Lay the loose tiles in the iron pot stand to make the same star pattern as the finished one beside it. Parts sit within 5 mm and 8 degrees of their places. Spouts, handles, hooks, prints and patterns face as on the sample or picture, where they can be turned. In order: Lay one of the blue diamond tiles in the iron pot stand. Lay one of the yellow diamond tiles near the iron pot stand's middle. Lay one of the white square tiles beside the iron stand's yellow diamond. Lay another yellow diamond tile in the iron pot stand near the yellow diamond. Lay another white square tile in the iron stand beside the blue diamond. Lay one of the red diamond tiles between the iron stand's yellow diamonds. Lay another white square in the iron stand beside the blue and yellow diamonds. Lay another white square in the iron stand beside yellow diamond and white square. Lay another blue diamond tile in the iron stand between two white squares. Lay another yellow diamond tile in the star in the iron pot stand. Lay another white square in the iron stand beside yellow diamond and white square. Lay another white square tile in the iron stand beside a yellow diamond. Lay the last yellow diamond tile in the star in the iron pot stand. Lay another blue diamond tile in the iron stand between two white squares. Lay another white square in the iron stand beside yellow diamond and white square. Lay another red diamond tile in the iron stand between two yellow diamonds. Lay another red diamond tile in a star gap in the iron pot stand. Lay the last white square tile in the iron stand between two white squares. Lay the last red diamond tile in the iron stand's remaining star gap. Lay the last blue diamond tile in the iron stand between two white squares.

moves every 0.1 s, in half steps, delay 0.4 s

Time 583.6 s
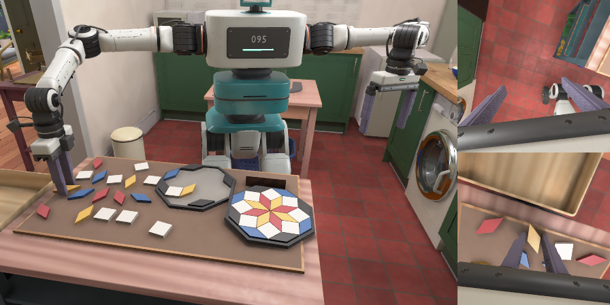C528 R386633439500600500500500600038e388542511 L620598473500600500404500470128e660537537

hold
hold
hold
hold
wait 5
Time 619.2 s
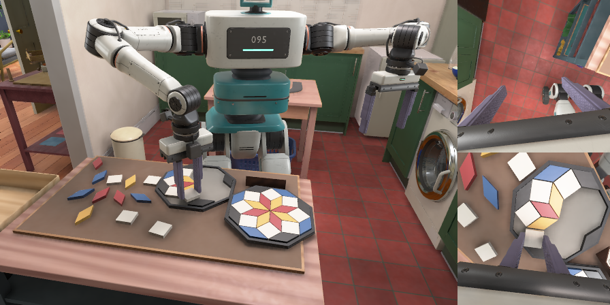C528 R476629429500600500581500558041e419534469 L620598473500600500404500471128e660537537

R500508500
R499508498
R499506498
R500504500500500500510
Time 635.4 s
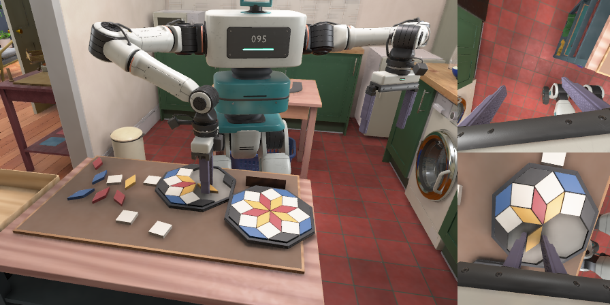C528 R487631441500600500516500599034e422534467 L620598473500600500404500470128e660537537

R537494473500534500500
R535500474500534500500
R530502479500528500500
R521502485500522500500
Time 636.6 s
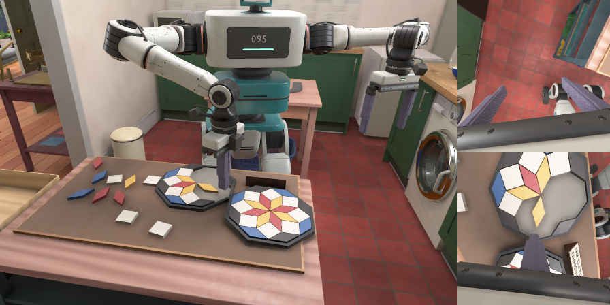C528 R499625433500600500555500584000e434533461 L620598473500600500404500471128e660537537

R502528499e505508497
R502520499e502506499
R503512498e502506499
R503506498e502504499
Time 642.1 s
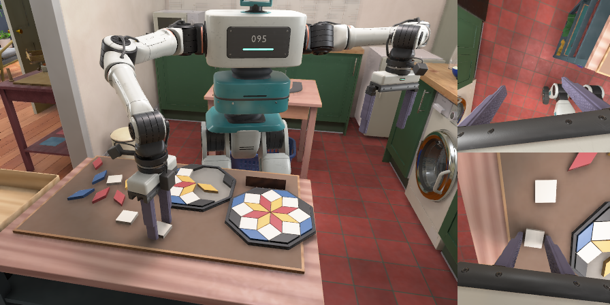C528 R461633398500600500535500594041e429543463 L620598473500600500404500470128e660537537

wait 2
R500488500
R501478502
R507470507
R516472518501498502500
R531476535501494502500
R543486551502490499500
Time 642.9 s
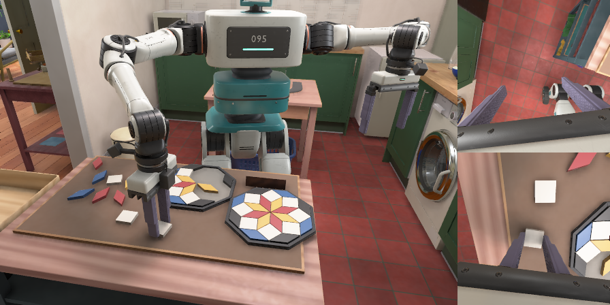C528 R461630399500600500535500594041e429542463 L620598473500600500404500470128e660537537

R552492562502490499500
R556498569502490499500
R559502569500490500500
R558504568500490500500e501486502
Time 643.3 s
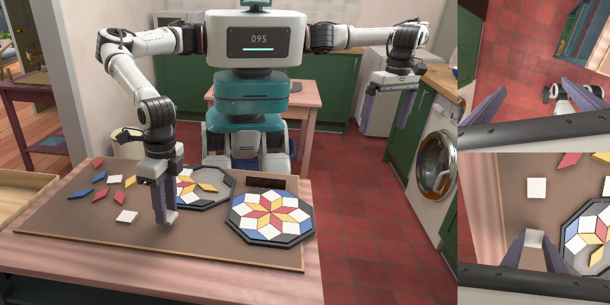C528 R467626406500600500531500595041e426538465 L620598473500600500404500470128e660537537

R555508563502490499500
R546508556502490499500
R536508544502492499500
R526508531502494499500
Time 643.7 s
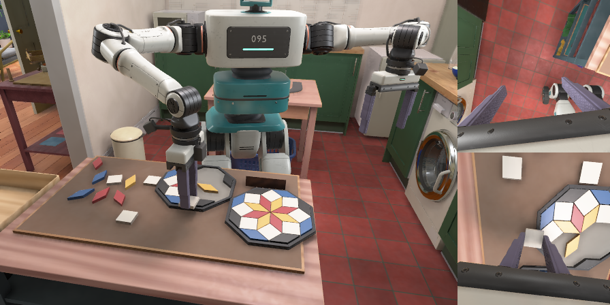C528 R480626421499600499523501597041e425535466 L620598473500600500404500471128e660537537

R516506518
R508504509
hold
hold
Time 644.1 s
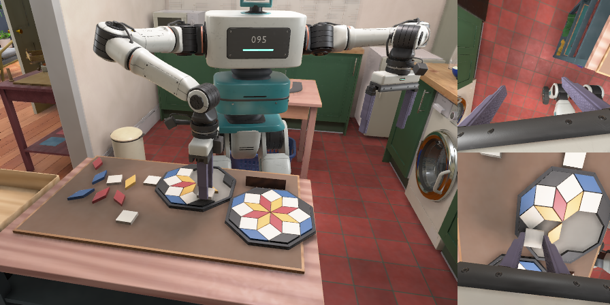C528 R488628431500600500517500599041e427535465 L620598473500600500404500470128e660537537

hold
R500500500500498500500
R500502500
R500504500500498500500
R500504500
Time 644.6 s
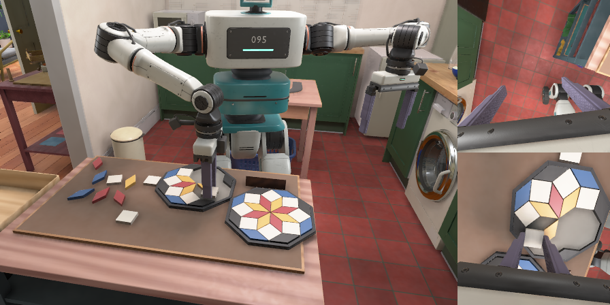C528 R489628432500600500517500599041e427535465 L620598473500600500404500471128e660537537

R500504500
R500506500
R500506500
R500506500
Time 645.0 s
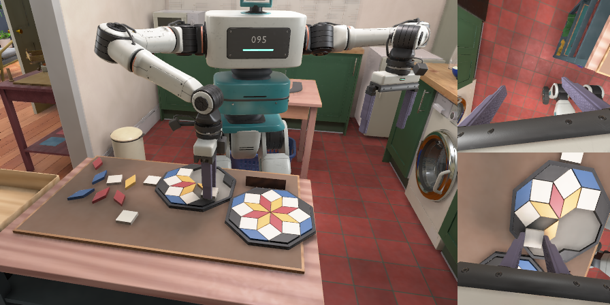C528 R489629432500600501515499599041e427536464 L620598473500600500404500471128e660537537

hold
R500502500500500500510
R502502499500500500506
hold
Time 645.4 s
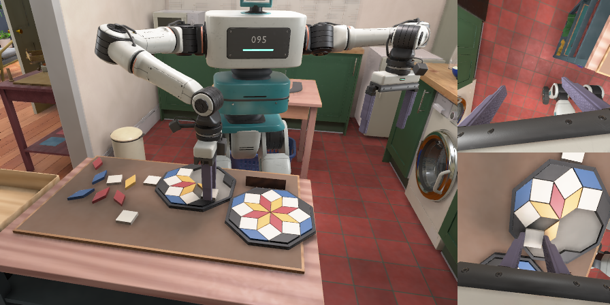C528 R489630432500600501516500599041e427536464 L620598473500600500404500470128e660537537

R500500500
hold
hold
hold
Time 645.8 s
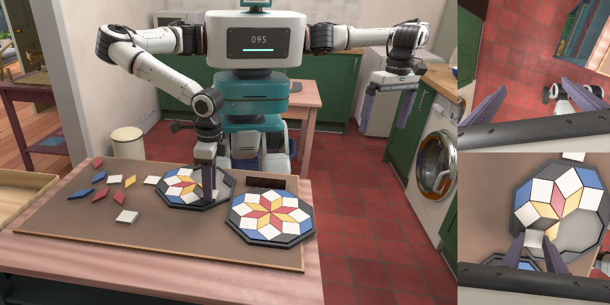C528 R489631432500600501516500599041e427536464 L620598473500600500404500470128e660537537

hold
R500490500
R498482501498500501504
R488478503498498501500
R472478508500494500500
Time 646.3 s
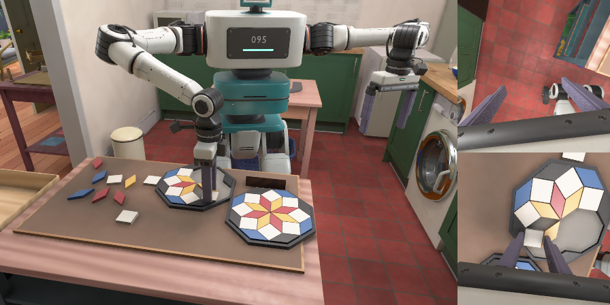C528 R489631432500600501516500599047e427536464 L620598473500600500404500470128e660537537

R446482515500492500500
R422488522500488500500
R405496525500486500500e423494559
R397500528500488500500
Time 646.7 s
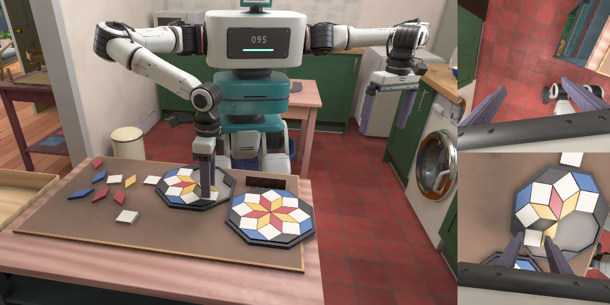C528 R486626433500600500514500599051e424534466 L620598473500600500404499470128e660537537

R396500529500488500500
R396500529503488501500
R396500529501488502500
R396502529501486502500
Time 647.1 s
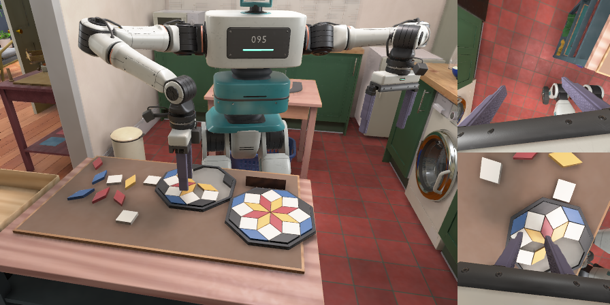C528 R467625438500600499504501600051e408534479 L620598473499600500404499470128e660537537

R394504530501486502500
R397506528501488502500
R404510526501488502500
R416514523501488502500
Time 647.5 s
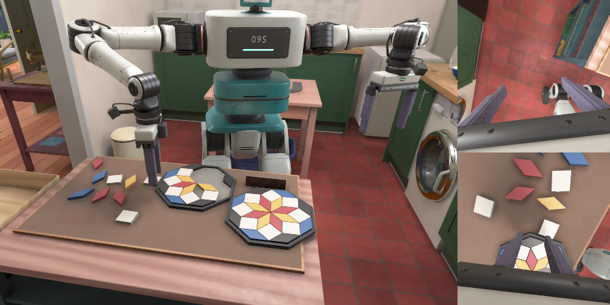C528 R444625444500600499494501600051e394538498 L620598473499600500404499470128e660537537

R436514518501490502500
R453512512501492502500
R472508508
R486504504500498500500
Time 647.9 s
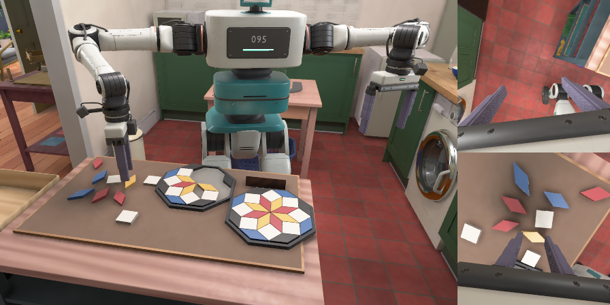C528 R423627450500600500485500599051e387542515 L620598473499600500404499470128e660537537

hold
hold
hold
R500510500
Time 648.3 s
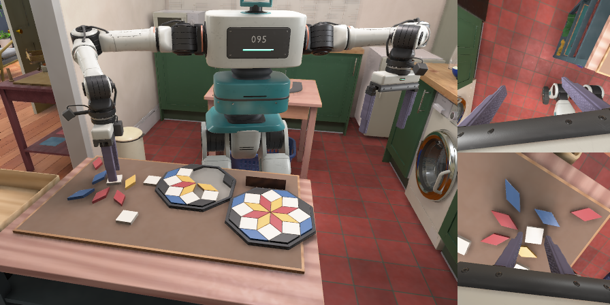C528 R416629452500600500481500598051e386544519 L620598473500600500404500470128e660537537

R500520500
R500520500
R502514499
hold
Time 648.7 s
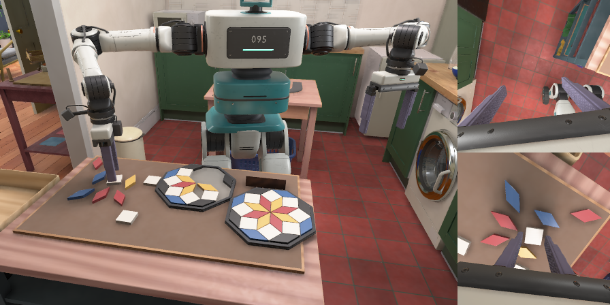C528 R416630452500600500481500598051e386544519 L620598473500600500404500470128e660537537

R500502500
R500500500498500501485
hold
R500500500500500500500
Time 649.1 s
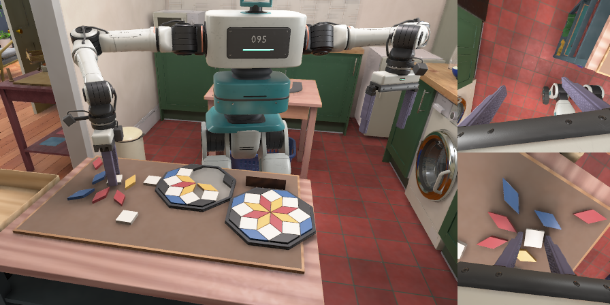C528 R416633452500600500481500598051e387544518 L620598473500600500404500471128e660537537

hold
hold
hold
hold
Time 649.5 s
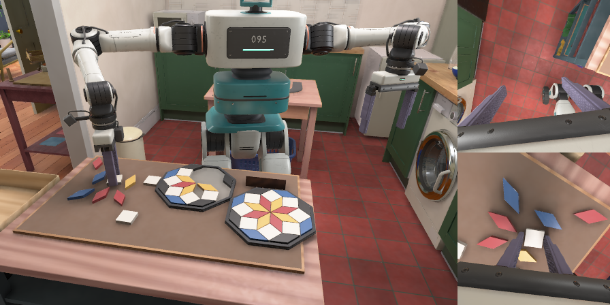C528 R416633452500600499481501598041e387544518 L620598473500600500404500470128e660537537

hold
R500490500
R501478502
R512470500502498499500
R527470498502494499500
R552478494500490500500
R575486492500488500500e512482455
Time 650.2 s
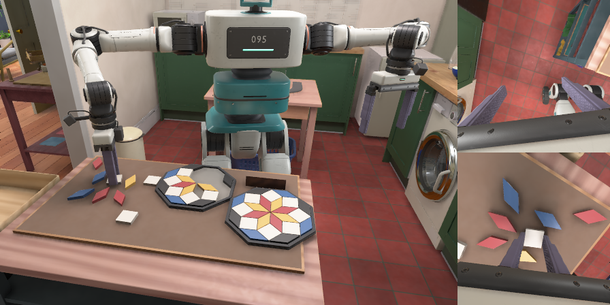C528 R416631452500600500481500598041e386544519 L620598473500600500404500470128e660537537

R588492491500486500500e518476437 Le498494501
R597498490500486500500e524476429
R600500490500486500500e531480425
R600500490499486498500e539480422
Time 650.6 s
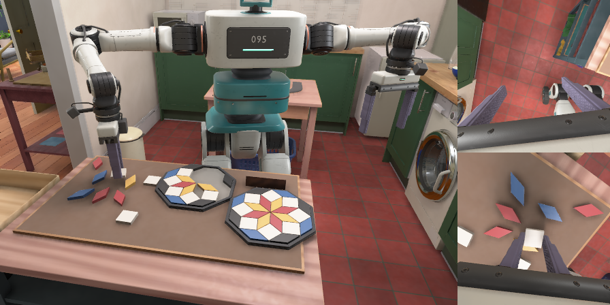C528 R424626451500600500476500597041e388542513 L620598473500600500404500470128e660537537

R600500490501486497500
R600500490501486497500
R599500489499486498500
R600500490499486498500e565488427
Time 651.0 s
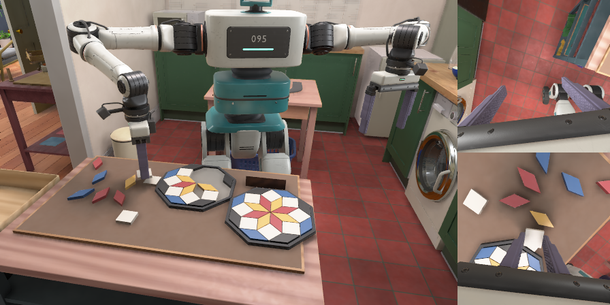C528 R445625449499600500465500594041e395537496 L620598473500600500404500471128e660536537

R600502490500486500500e574486429
R597504490500486500500
R591506491499488498500
R580508493499488498500
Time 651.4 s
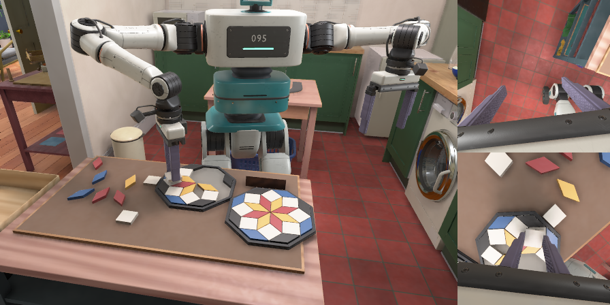C528 R467625447500600500455500590041e407534479 L620598473500600500404500471128e660536537

R561508493499488498500
R544508494499490498500
R526504496
R511502498500498500500
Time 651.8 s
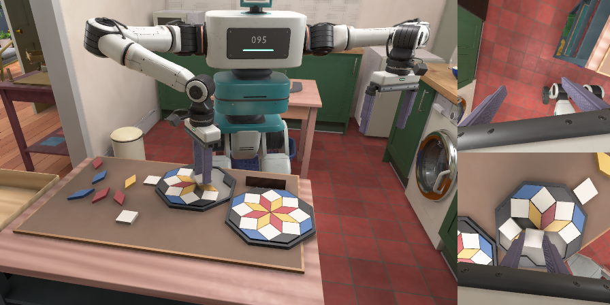C528 R488627445499600500447499585041e423534467 L620598473500600500404500470128e660537537

R504500500
hold
hold
hold
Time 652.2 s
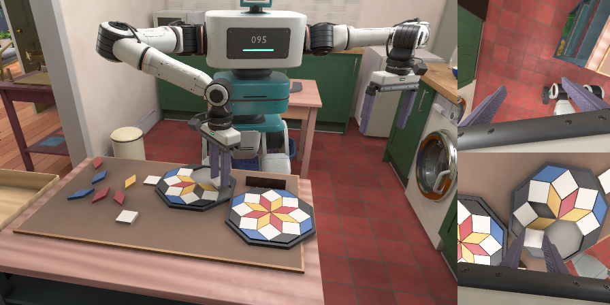C528 R497628444500600500442500581041e429535464 L620598473500600500404500471128e660537537

hold
R499502498
R499504498
R500506500
R500506500
R500508500
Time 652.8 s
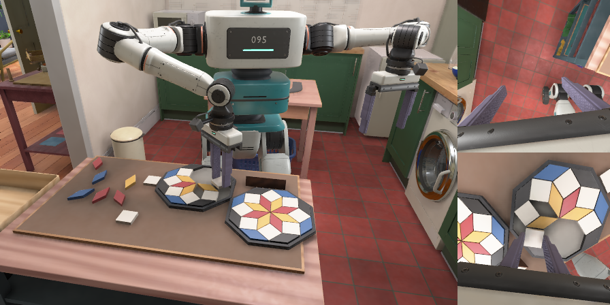C528 R497628444500600500442500581041e429535463 L620598473500600500404500470128e660537537

R500508500
R500508500
R500506500
R500506500
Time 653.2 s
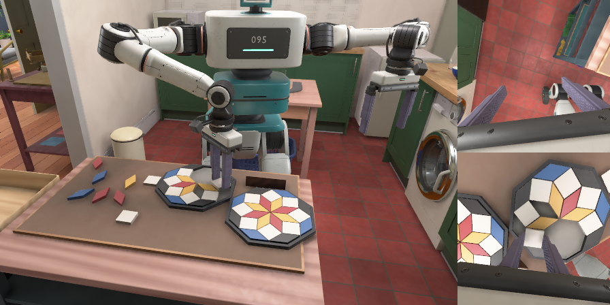C528 R497630444500600500442500581041e429536463 L620598473500600500404500470128e660537537

R500504500500500500510
R501502502500500500506
hold
R500500500
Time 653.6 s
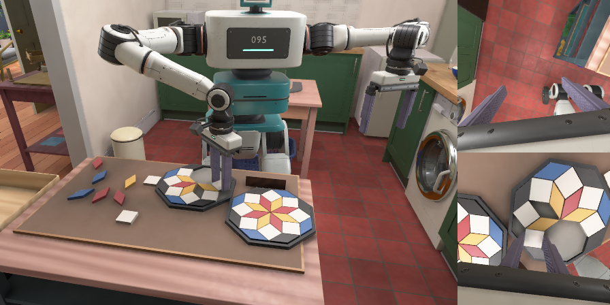C528 R497631444500600500442500581041e430536463 L620598473500600500404500470128e660537537

hold
hold
hold
hold
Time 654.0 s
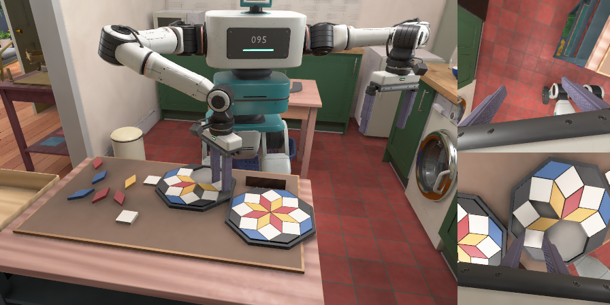C528 R497632444500600500442500581041e430537463 L620598473500600500404500470128e660537537

R500490500
R498480501500500500491
R489474502500498500500
R475474501500494500500e476478515
R450480503500490500500
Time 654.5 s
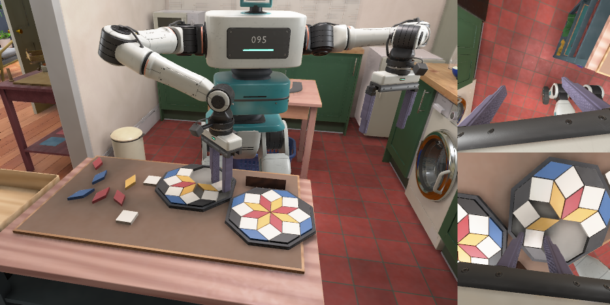C528 R497632444500600500442500581047e430536463 L620598473500600500404500470128e660537537

R429486506500486500500
R411494508502484499500
R404498507500484500500
R404500507500484500500
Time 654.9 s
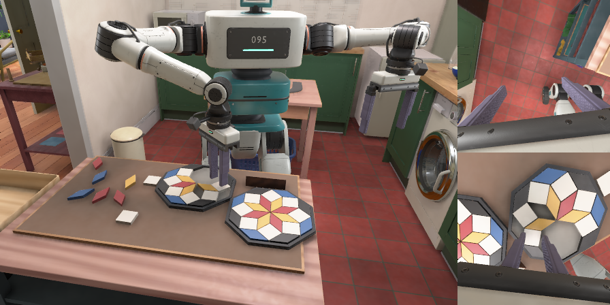C528 R493626444500600500439500579038e424533467 L620598473500600500404499471128e660537537

R405500509501484502500
R402500509501484502500e443506568
R402502509501484502500e449506569
R404504507501486502500
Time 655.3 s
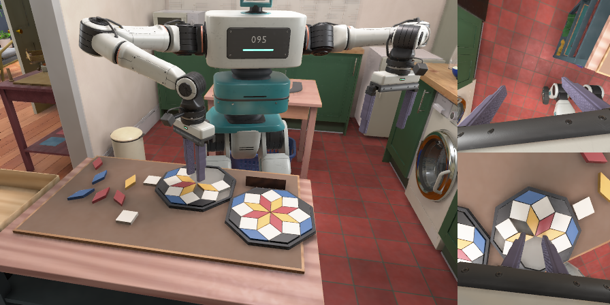C528 R473625446501600500430501572038e407534480 L620598473499600500404499470128e660537537

R404506507499486503500
R411510508498484501500
R422514506500484500500
R439514504501488502500
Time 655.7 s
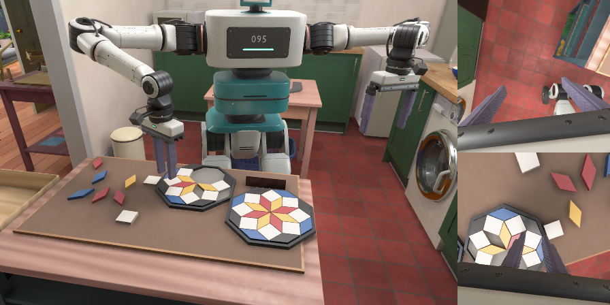C528 R452625448501600500422500563038e395536496 L620598473499600500404499470128e660537537

R457512503501490502500
R475508501
R488504500
hold
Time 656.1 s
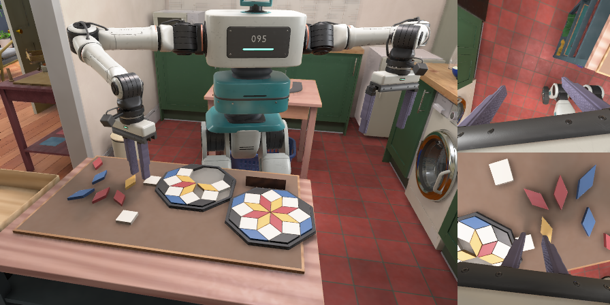C528 R433627449501600500416501554038e389540508 L620598473499600500404499470128e660537537

hold
hold
R501510502500498500500
R499518503
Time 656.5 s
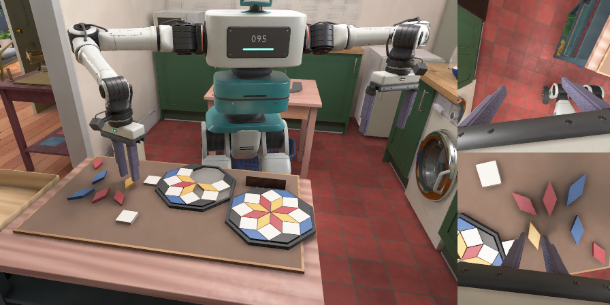C528 R429629450500600500414500551038e389541510 L620598473500600500404500470128e660537537

R498520501
R500518500
hold
R500504500
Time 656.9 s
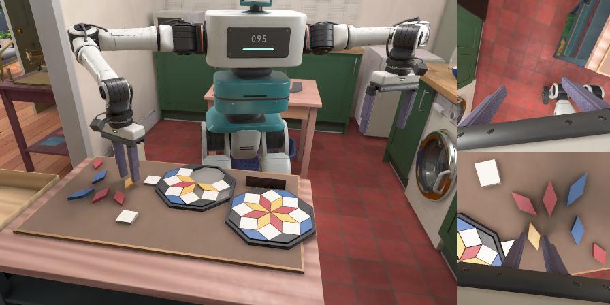C528 R429631450500600500413500550038e389541510 L620598473500600500404500470128e660537537

hold
R500500500500500500485
hold
hold
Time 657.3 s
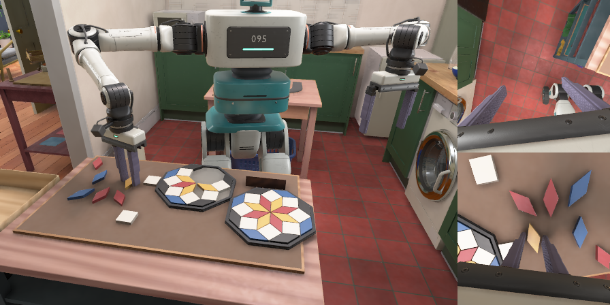C528 R429633450500600500413500550038e389542509 L620598473500600500404500471128e660537537

hold
hold
hold
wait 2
R500488500
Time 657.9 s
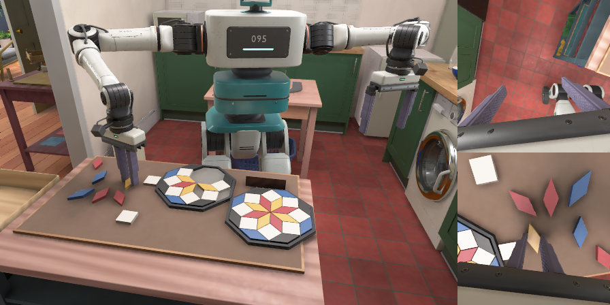C528 R429633450500600500413500550028e389542509 L620598473500600500404500470128e660537537

R502478499
R510472501498502501500
R525472503500506500500
R548478506500512500500
R570486506501516502500e518482456
R584494507500518500500e525478442
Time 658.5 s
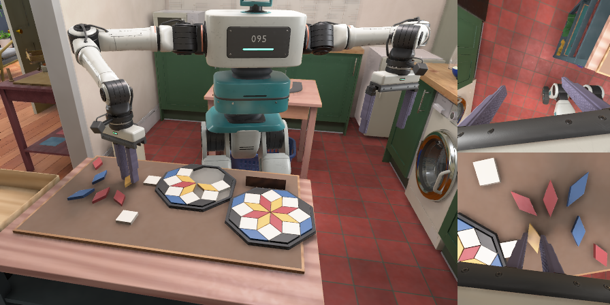C528 R429629450500600500414500551028e389541510 L620598473500600500404500470128e660537537

R590496508500518500500
R593500511501518497500
R595502510501518497500
R592502509499520498500
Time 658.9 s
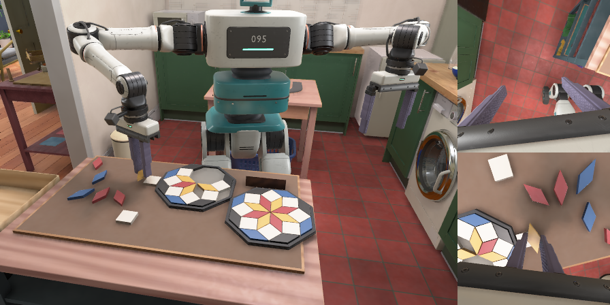C528 R443626451499600500420499560028e392538501 L620598473500600500404500470128e660537537

R592504509499520498500e554486432
R587506508502518499500
R575508508502518499500
R558510507499516498500
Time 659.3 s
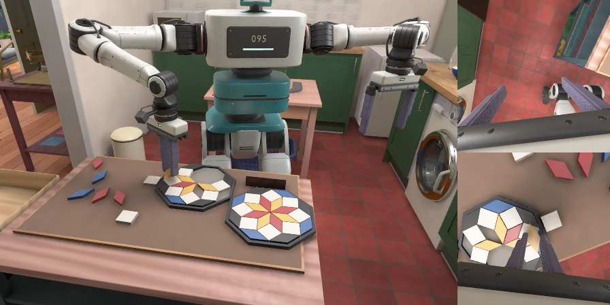C528 R464626453499600500429500571028e401535486 L620598473500600500404500470128e660537537

R541508505499512498500
R524506501
R512502500
hold
